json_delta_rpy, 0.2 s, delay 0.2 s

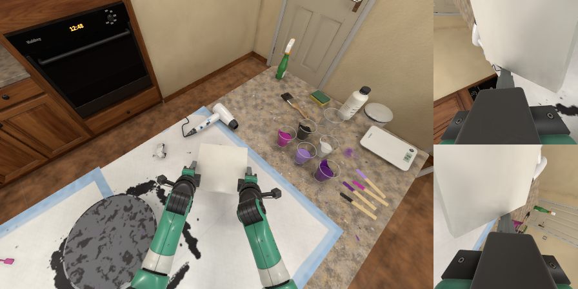R 571 -128 1031, 78 -14 -61, 61 -4 79, 0. L 597 91 1031, 79 -6 -61, -60 11 -79, 0. Base. Head 0 57. Camera 270 0 1691, 54 0 -84, 0 -100 0

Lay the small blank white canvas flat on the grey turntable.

{"right": {"position": {"x": 1.8, "y": 41.5, "z": 0.6}, "rotation": {"roll": 0.1, "pitch": 0.2, "yaw": 4.2}}, "left": {"position": {"x": -13.2, "y": 41.7, "z": 0.5}, "rotation": {"roll": 0.0, "pitch": -0.4, "yaw": 4.2}}}
